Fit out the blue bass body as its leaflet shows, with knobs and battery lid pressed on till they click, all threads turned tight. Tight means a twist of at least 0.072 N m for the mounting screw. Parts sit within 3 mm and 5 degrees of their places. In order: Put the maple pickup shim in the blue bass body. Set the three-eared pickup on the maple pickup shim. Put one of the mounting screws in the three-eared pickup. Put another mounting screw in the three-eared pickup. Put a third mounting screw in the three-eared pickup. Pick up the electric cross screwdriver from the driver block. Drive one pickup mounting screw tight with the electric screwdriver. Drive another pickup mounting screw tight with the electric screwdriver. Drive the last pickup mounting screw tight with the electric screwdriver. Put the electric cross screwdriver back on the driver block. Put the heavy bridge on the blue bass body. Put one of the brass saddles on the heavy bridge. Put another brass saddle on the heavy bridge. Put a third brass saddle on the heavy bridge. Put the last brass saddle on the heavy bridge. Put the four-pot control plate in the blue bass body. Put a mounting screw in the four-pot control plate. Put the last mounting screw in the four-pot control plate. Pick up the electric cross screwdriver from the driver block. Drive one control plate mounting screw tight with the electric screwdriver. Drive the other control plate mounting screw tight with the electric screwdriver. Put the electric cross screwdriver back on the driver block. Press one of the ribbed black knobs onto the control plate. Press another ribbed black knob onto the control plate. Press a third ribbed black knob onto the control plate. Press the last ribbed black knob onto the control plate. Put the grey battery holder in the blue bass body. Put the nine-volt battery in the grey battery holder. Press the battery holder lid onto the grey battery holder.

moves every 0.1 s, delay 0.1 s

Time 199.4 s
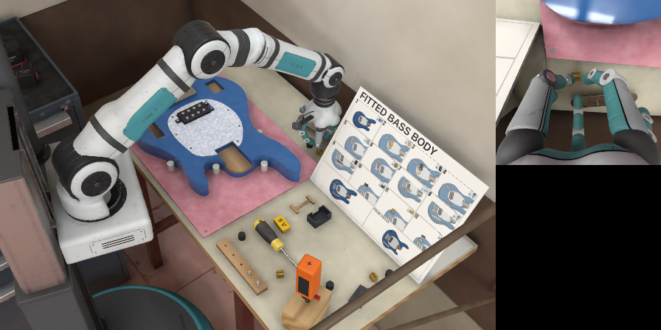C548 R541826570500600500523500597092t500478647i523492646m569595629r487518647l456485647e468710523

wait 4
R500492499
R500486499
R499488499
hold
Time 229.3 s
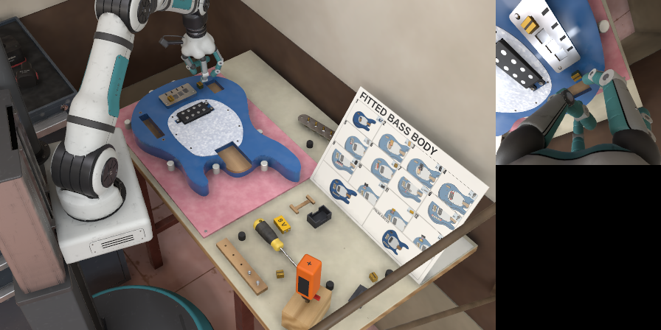C548 R454813628500600500579500561106t500528600i523493647m569595629r478530647l476492646e426698545

Rt500493518r492511500
Rt500482531r488516503
Rt500477533r488516502
Rt500484513r488516500
Rt500482510r488517499
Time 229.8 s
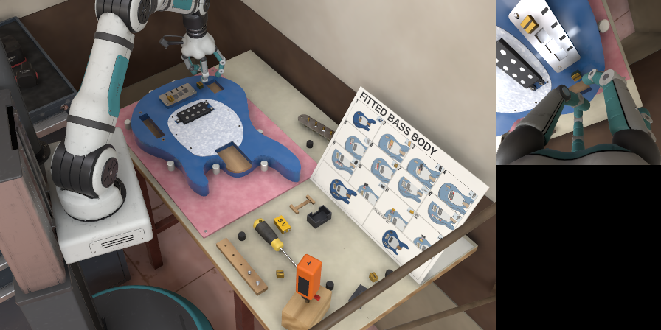C548 R455814628500600500579500561106t500509632i523493647m569595629r467545649l476492646e426698546

Rt500468519r488517498
Rt500464520r488517496
Rt500462515r488516495
Rt500464505r488516493
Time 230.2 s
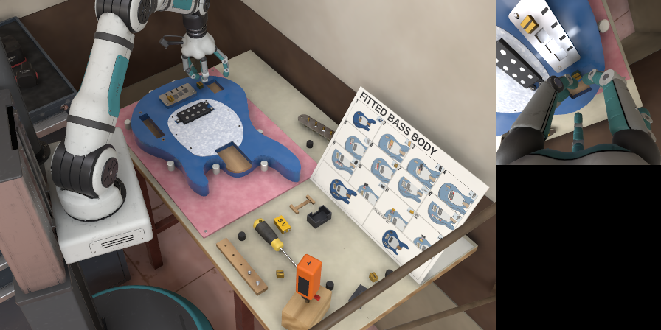C548 R455814628500600500579500561133t500474652i523493647m569595629r453565646l476492646e426698546

Rt500467501r489516492
Rt500466497r489515490
Rt500467494r491512492
Rt500468490r494509494
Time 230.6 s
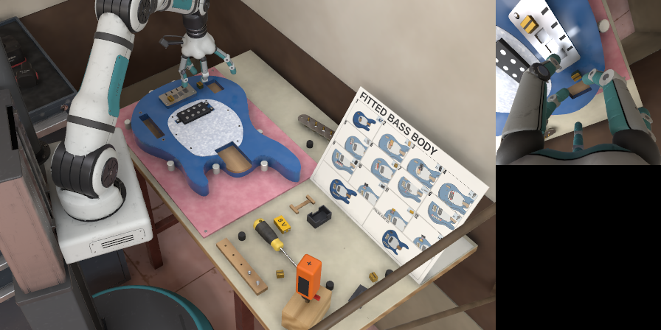C548 R455814628500600500579500561158t500431653i523493647m569595629r439584637l476492646e426698545

Rt500469486r496506496
Rt500470483r496505496
Rt500473481r497505497
Rt500481485r497504497
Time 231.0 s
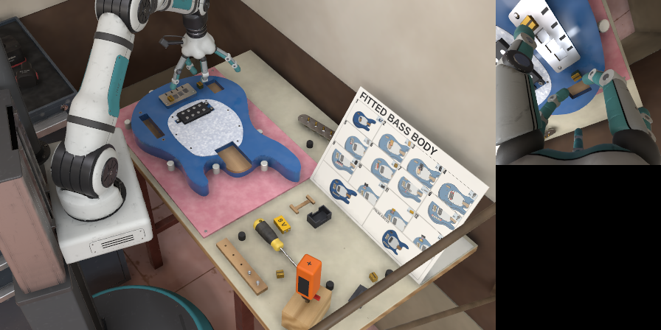C548 R455814628500600500579500561158t500391636i523493647m569595629r434591632l476492646e426698546

hold
Rt500496496r499501499
hold
R499504499t500499499
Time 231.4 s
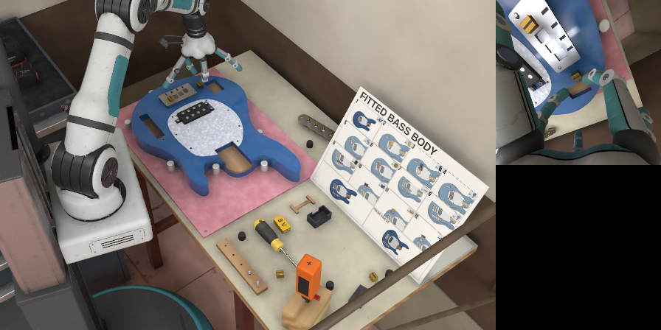C548 R455814628500600500579500561158t500377624i523493647m569595629r431595629l476492646e426698546

R498514498500502500500t500501500
R498519498500503500500
R499517499
R499511499t500502502
